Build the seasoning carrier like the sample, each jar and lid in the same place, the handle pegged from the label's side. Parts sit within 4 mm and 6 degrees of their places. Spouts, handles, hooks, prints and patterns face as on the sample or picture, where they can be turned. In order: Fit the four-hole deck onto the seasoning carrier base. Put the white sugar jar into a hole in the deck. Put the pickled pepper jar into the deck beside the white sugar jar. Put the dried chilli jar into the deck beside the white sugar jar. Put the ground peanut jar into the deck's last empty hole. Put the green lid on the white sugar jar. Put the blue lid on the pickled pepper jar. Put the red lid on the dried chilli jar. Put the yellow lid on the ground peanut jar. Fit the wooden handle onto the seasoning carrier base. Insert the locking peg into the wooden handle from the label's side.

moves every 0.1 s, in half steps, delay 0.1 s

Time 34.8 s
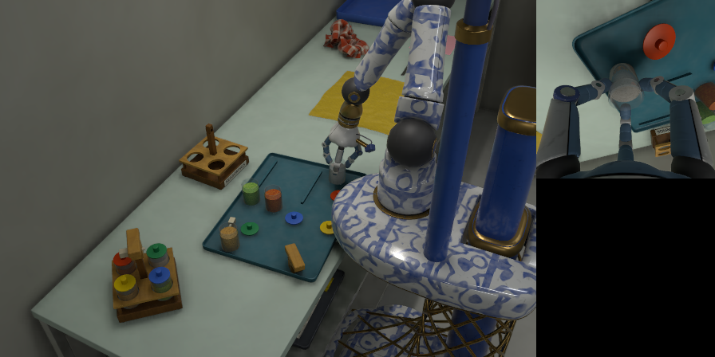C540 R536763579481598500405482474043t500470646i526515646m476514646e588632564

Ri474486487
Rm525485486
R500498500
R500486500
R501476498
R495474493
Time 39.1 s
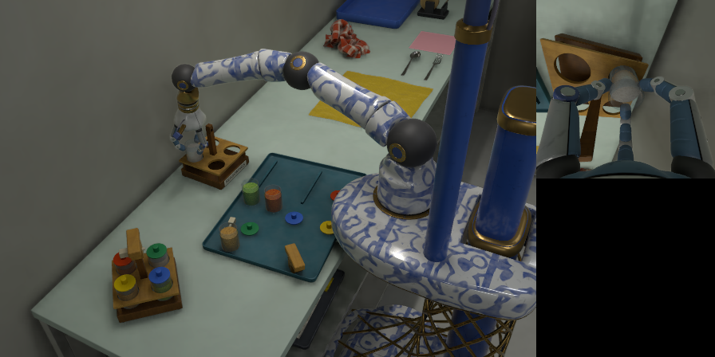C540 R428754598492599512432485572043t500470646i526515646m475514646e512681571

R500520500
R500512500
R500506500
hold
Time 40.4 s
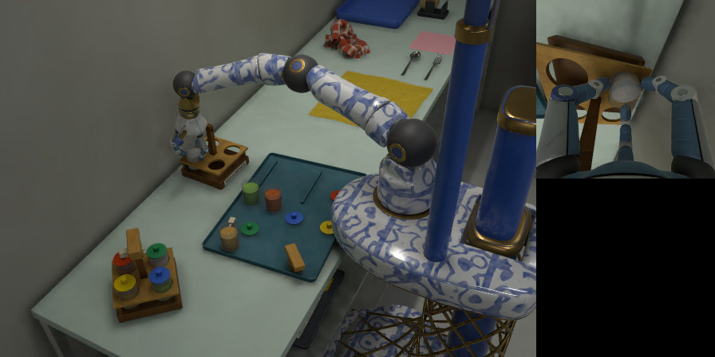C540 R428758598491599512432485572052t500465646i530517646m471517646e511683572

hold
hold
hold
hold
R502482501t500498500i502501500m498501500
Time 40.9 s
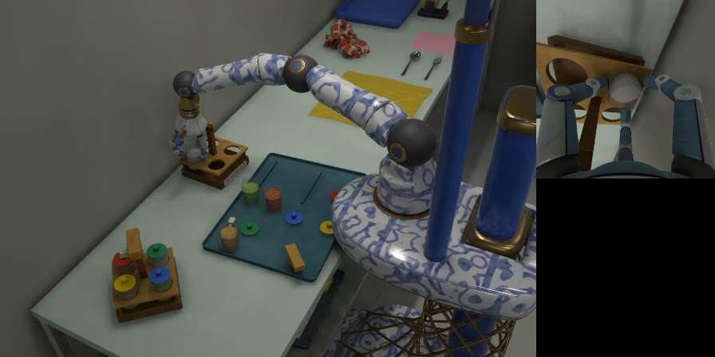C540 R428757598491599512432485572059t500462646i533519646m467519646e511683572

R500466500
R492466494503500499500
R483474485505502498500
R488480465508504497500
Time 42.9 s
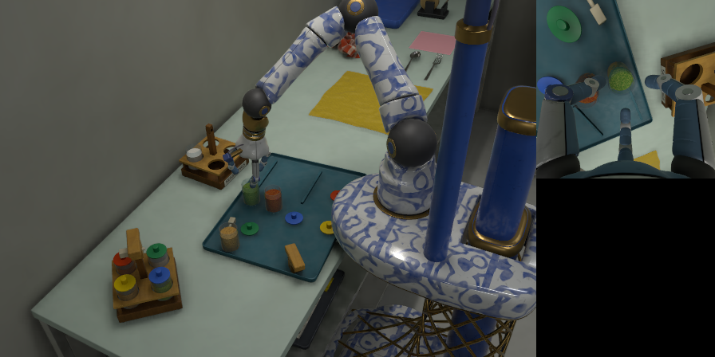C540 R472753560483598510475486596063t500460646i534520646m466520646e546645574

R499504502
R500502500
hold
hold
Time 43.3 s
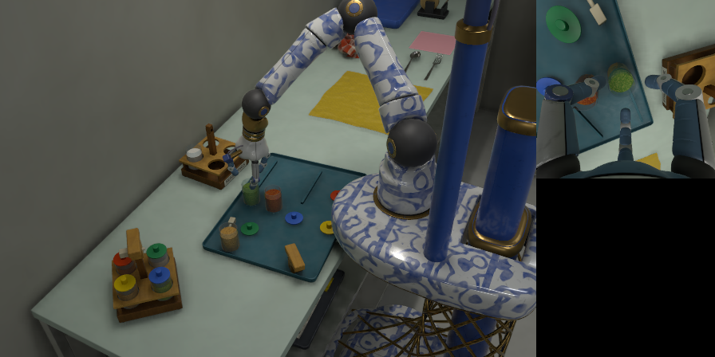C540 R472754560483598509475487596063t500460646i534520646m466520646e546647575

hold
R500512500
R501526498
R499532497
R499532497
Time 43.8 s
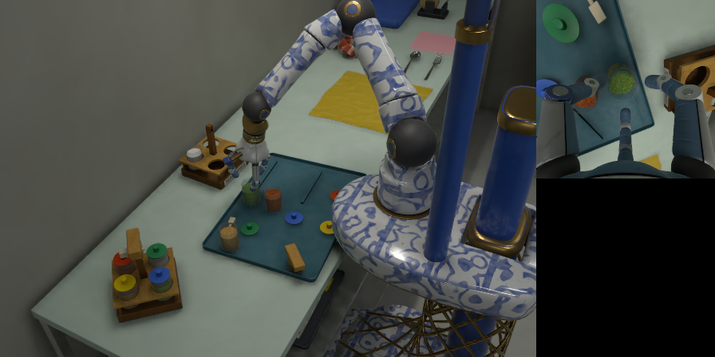C540 R472757560484598509475487596063t500460646i534520646m466520646e545648576

R500528500
R502524501
hold
R500504500
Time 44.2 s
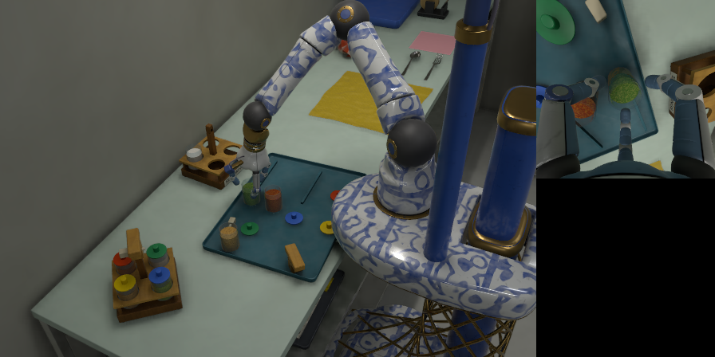C540 R472763560484598509475487596063t500460646i534520646m466520646e541651577

R500500500
hold
Rt500502500i498499500m502499500
Rt500508500i493496500m507496500
Rt500505500i496498500m504498500
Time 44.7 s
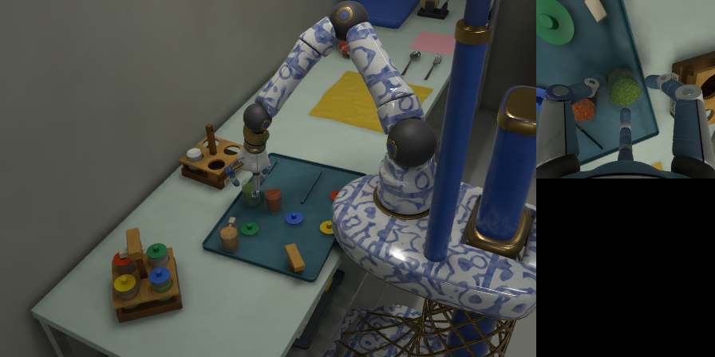C540 R472764560483598509475487596061t500462646i533519646m466519646e541651577

Rt500506499i492495498m508495498
Rt500501500i499500500m501500500
Rt500503501i497498501m503498501
Rt500504499i495497499m505497499
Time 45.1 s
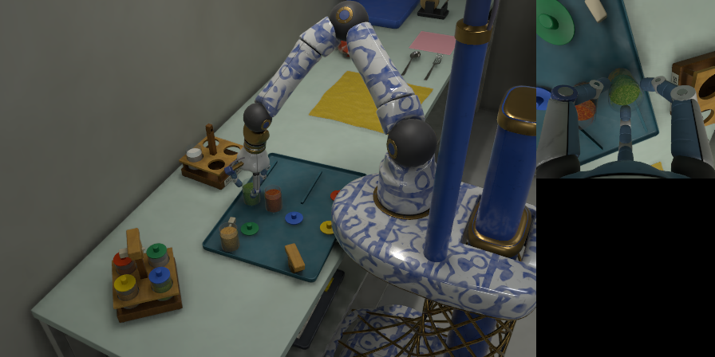C540 R472764560483598509475487596049t500468646i528516646m472516646e541651577

Rt500514495i482490493m518490493
Rt500522490i473484485m527484485
Rt500522490i472484484m528484484
Ri473484485m528484485
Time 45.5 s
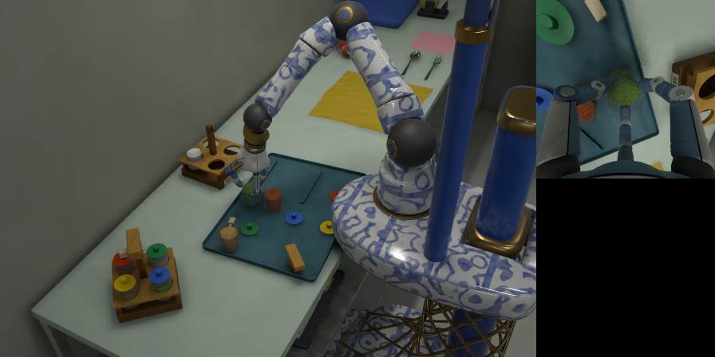C540 R472764560483598509475487596043t500470645i525514645m474515645e541651577

Rt500521491i473485486
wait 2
R500486500
R500472500
R504468506
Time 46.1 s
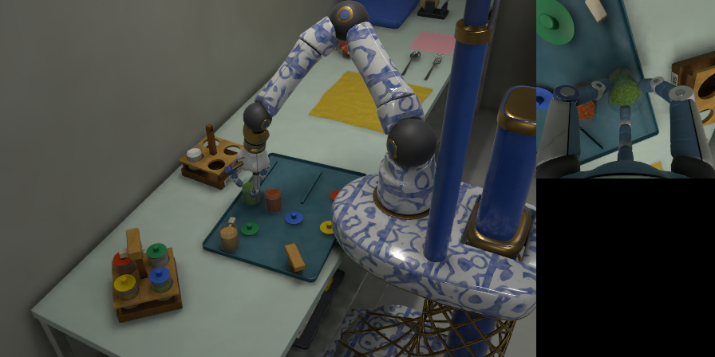C540 R472762560483598509475487596043t500470645i525514645m474514645e543650577

R502470519500498500500
R499468544500494500500
R495466564500488500500
R488464583501484498500
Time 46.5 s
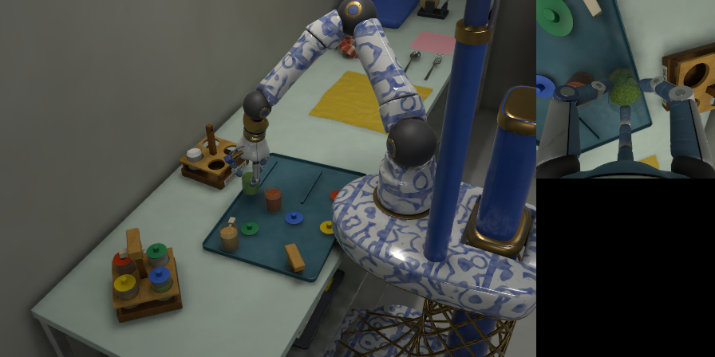C540 R472755567483598508472487595043t500470645i525514645m474514645e549649579

R482464596501480498500
R476468600499476497500
R471472600501476498500
R462476597501476498500
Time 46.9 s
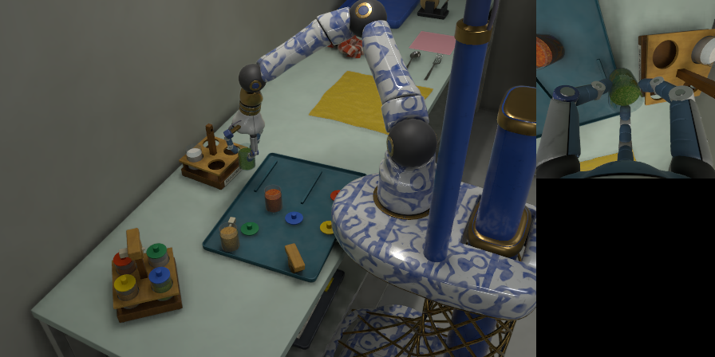C540 R468747588484598505457488589043t500470645i525514645m474514645e553657586

R454478593501474498500
R445482589502474501500
R436486582502476501500
R423496562503480499500
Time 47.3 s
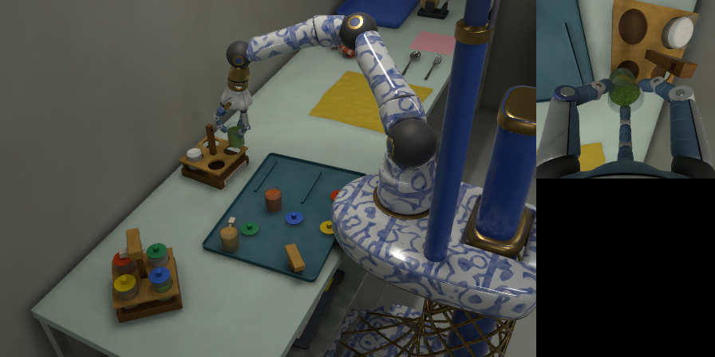C540 R458743608483599502441489580043t500470645i525514645m474514645e543669589

R415506541503484499500
R426512515503490499500
R445514498
R468514493504498502500m529485485
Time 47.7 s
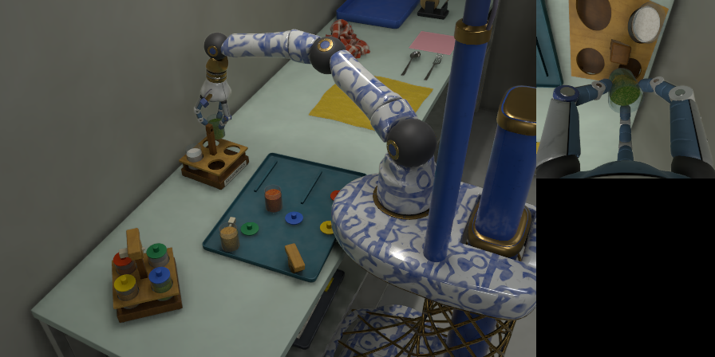C540 R443744616485599499433490573043t500470645i525514645m474514645e527679584

R487514496
R496508498
R498502499
hold
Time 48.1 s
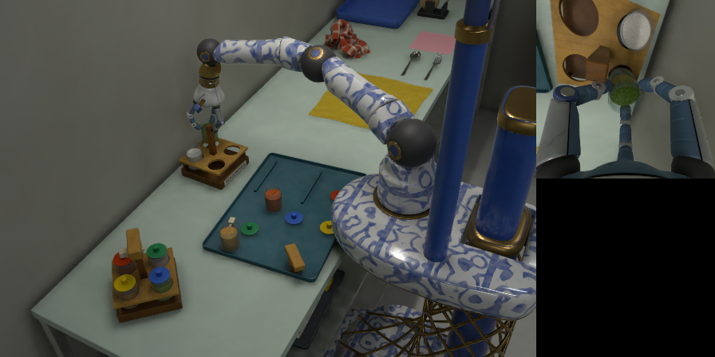C540 R439747615484599501432489573043t500470645i525514645m474515645e523682582

hold
hold
R500508500
R500518500
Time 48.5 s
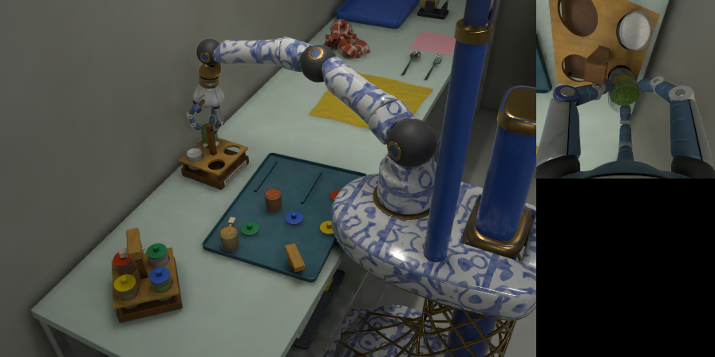C540 R439747615484599501432488573043t500470645i525514645m474515645e523682582

R500522500
R501524498
R501528498
R500530500
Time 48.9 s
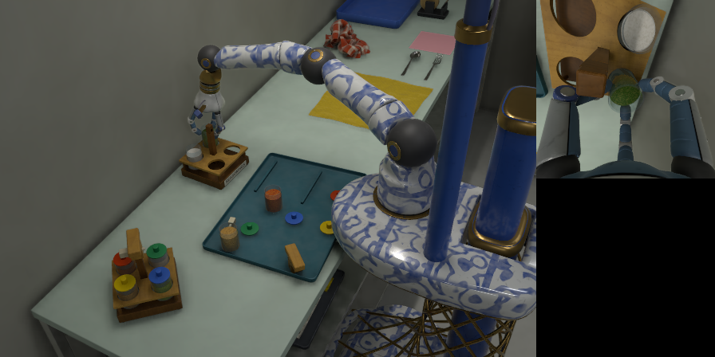C540 R439752615484599501432489573043t500470645i525514645m474515645e523684583

R500526500
R500520500
R500512500
R500506500
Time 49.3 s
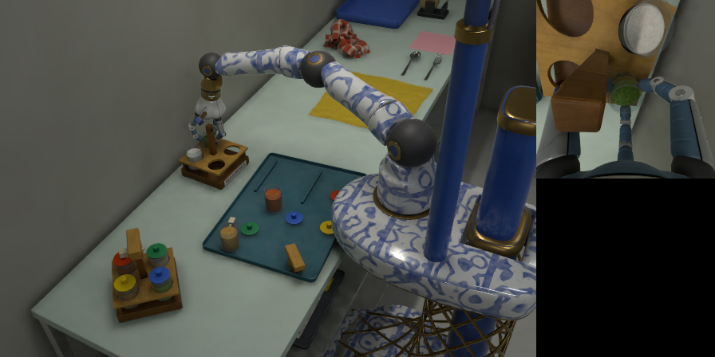C540 R439758615484599501432488573043t500470645i525514645m474515645e523687583

hold
hold
Rt500511497i485492495m515492494
Rt500499500i499500500m501500500
Ri501500500m499500500
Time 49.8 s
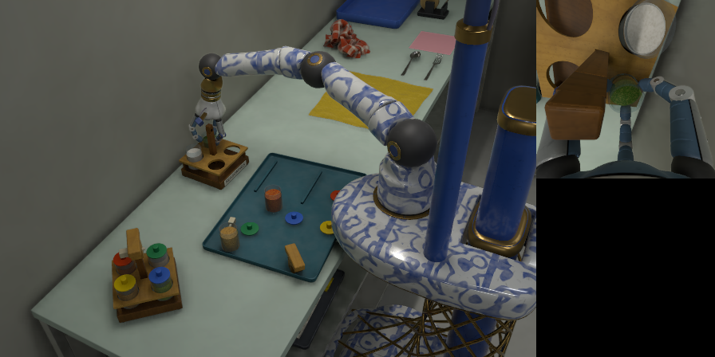C540 R439758615484599501432488573046t500469646i527515646m473516646e523687583

Rt500499500i501500500m499501500
Rt500499500i501501500m499501500
Rt500498500i501501500m498501500
Rt500497500i502502500m497501500
Rm498501500
Rt500498500i503502500m498501500
Rt500498501m498501501
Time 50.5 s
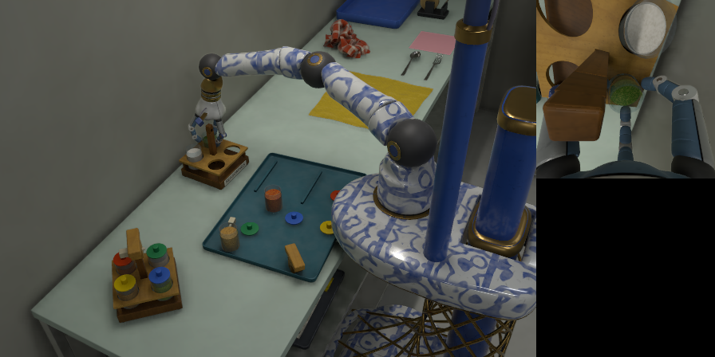C540 R439758615484599501432488573055t500464646i531518646m469518646e523687583

Rt500498501i502501501m498501501
hold
Rt500499500m499501500
Ri501500500
hold
R500490500t500497500i502501500m498501500
R500474500
R503466504t500498500
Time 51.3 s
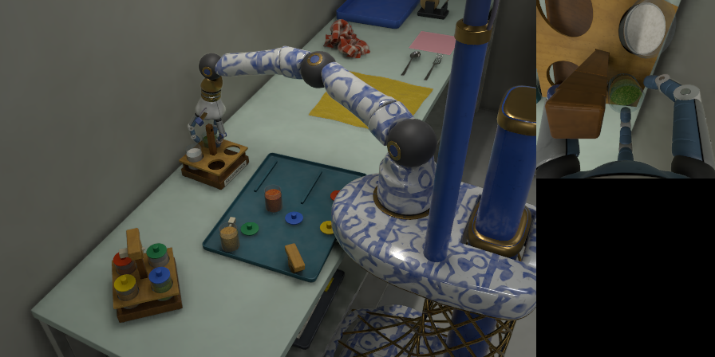C540 R439756615484599501432488573061t500461646i533519647m467519647e523685583

R509470509497500501500i501501500
R527478513496500505500
R549484508493500505500
R570488489491500505500
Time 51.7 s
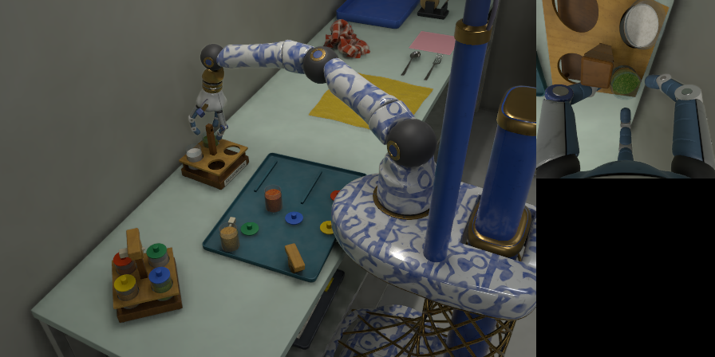C540 R443751617482598499432488573063t500460646i534520647m466520647e531681587

R581494466491500505500
R584498443492500503500
R579500429492502498500
R572502421493502496500
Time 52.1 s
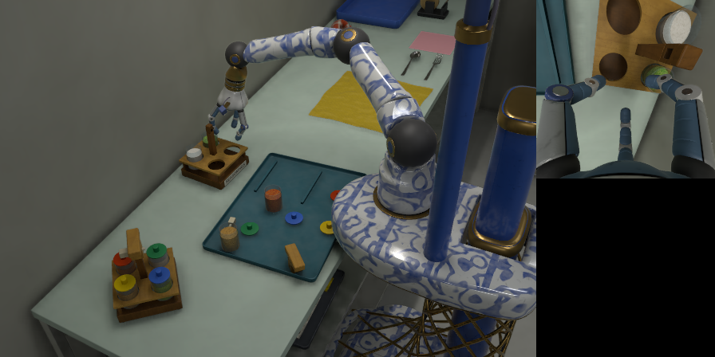C540 R460750608479598494433490574063t500460646i535520647m466520647e552671593

R566504419494502495500
R564504415495502491500
R559504411496502489500
R554506408497502488500
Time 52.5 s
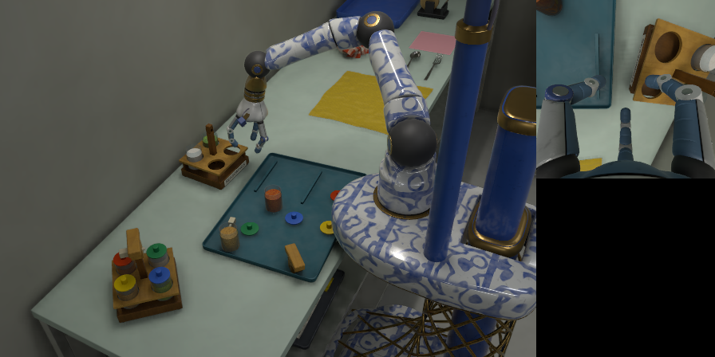C540 R473750592482598492434494575063t500460646i535520647m466520647e561664591

R550506406500502487500
R546506405502502487500
R542506405503502488500
R535506410504500487500e473468473
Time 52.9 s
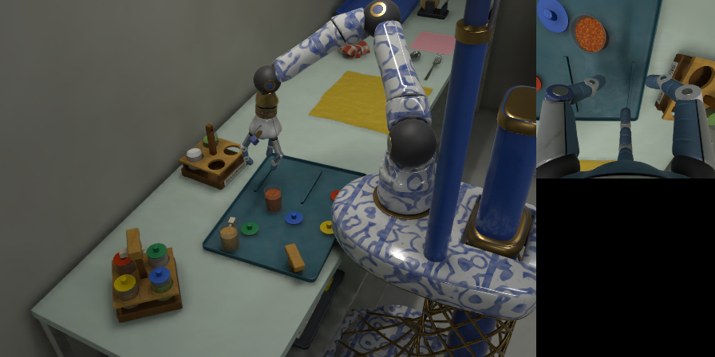C540 R485752569491599494436499576063t500460646i535520647m466520647e561652584

R524506418505500489500e465476476
R508506437506500492500
R496506458505500494500
R491506478503500495500
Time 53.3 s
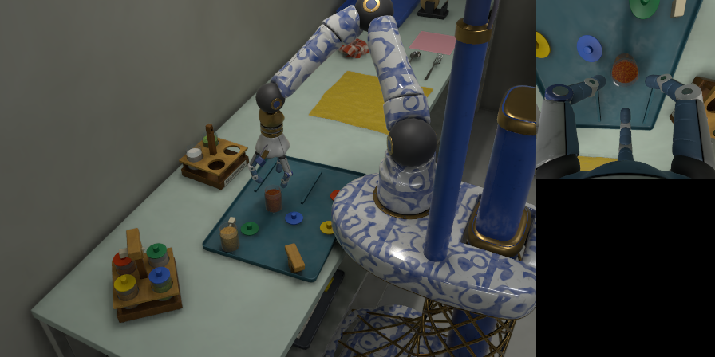C540 R489753553498600499436500577063t500460646i535520647m466520647e553647579

R493510492
R496510500
hold
hold
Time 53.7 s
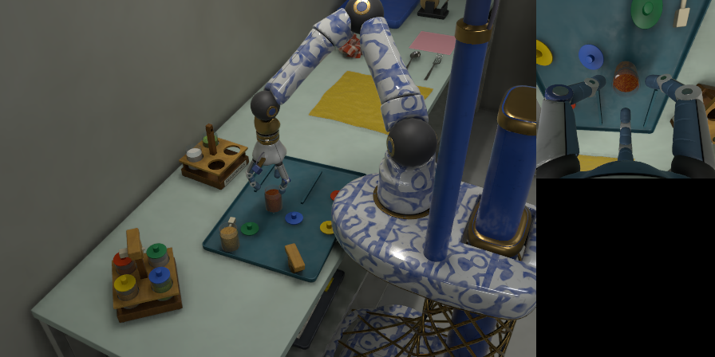C540 R488755552500600499436501577063t500460646i535520647m466520647e550648579

R500500500
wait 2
R500512500
R500522500
R500528500
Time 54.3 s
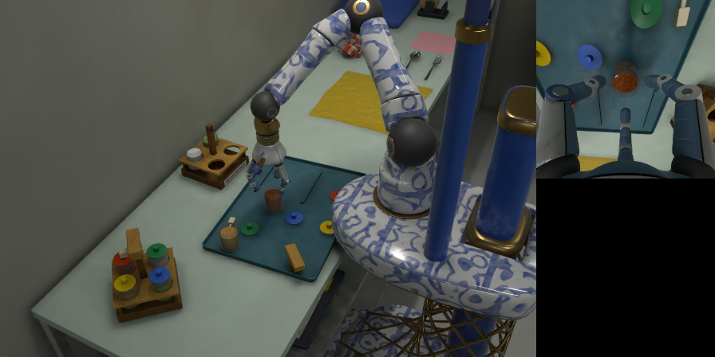C540 R488756552500600499436501577063t500460646i535520647m466520647e550649579

R500528500
R500524500
R500518500
R501510498
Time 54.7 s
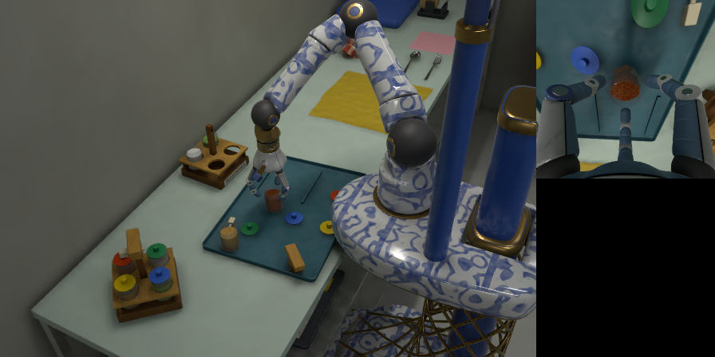C540 R488762552500600499436501577063t500460646i535520647m466520647e547652580

hold
hold
hold
Rt500505500i495497500m505497500
Rt500511500i490494500m510495500
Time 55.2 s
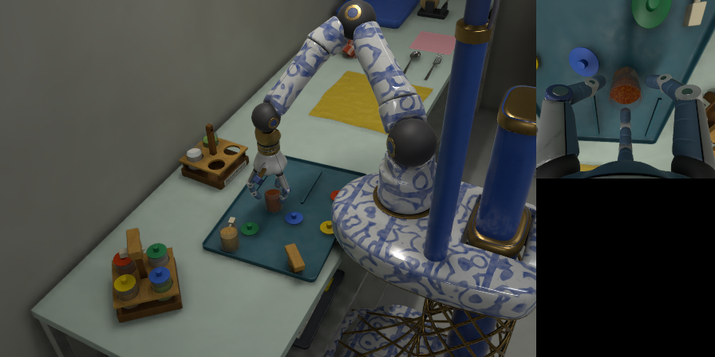C540 R488764551500600499436501577061t500461646i534519647m467519647e546652581

Rt500503499i496498499m504498499
Rt500511497i486492495m514492495
Rt500504500i497498500m503498500
Rt500500501i499499500m501499500
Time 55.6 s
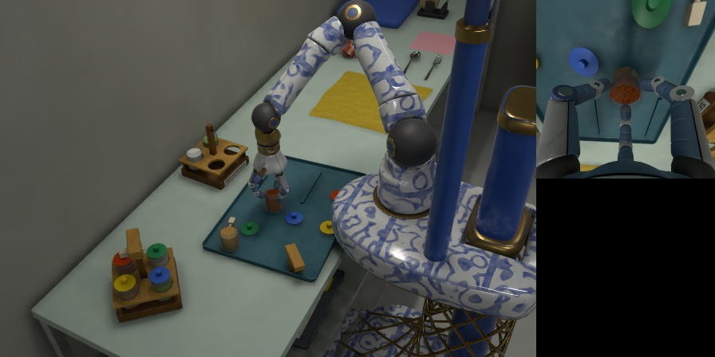C540 R488764552500600499436501577045t500468646i526515646m474515646e546652581

Rt500509497i487493495m513492495
Rt500519492i475486487m525485487
Rt500523490i472484484m529484484
Ri473484485
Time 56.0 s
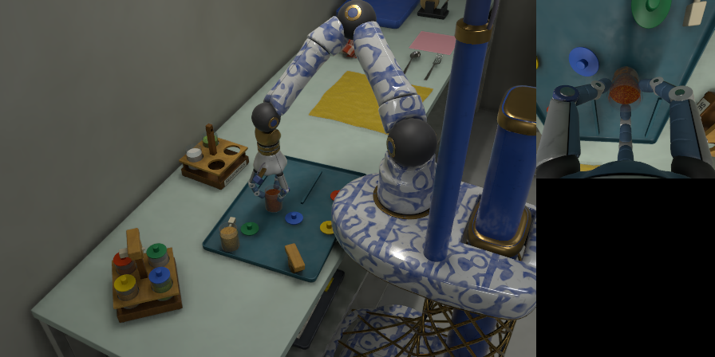C540 R488764552500600499436501577043t500470646i525514645m475515645e546652581

Rm528484485
hold
Rm527483485
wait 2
R500486500
R499474502
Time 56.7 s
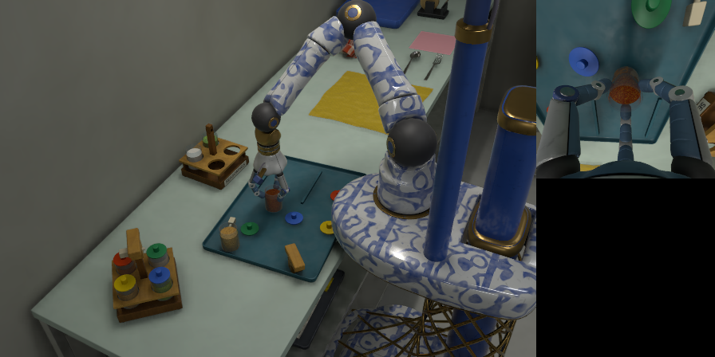C540 R488763551500600499436501577042t500470645i525514645m475515645e547652580

R488474510
R474476521
R459474533
R447470545
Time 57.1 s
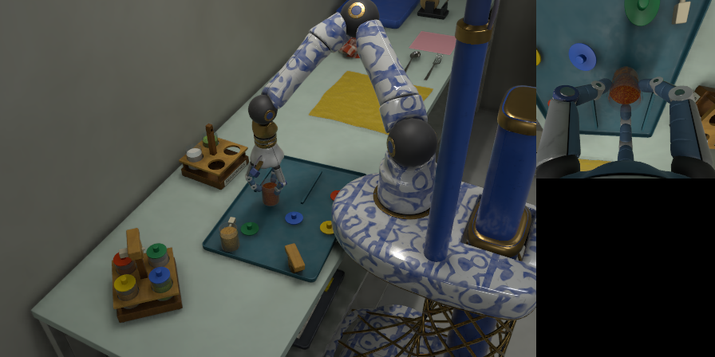C540 R485758554500600499436501577042t500470645i525514645m475515645e548651580

R434468553
R427466558501502498500
R425468562
R425470563500502500500
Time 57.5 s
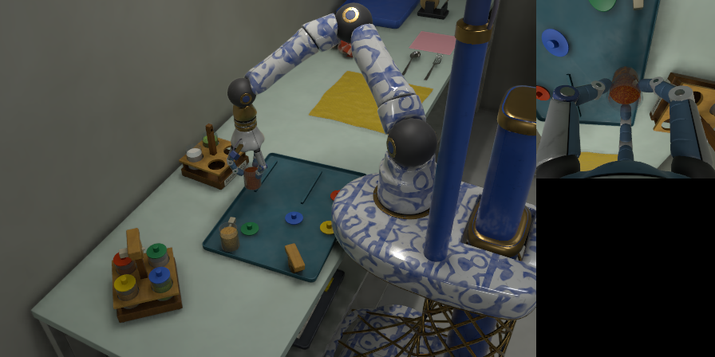C540 R469750567501600499436502577042t500470645i525514645m475515645e541657582

R423472562500504500500
R425474559
R433482552
R445490544
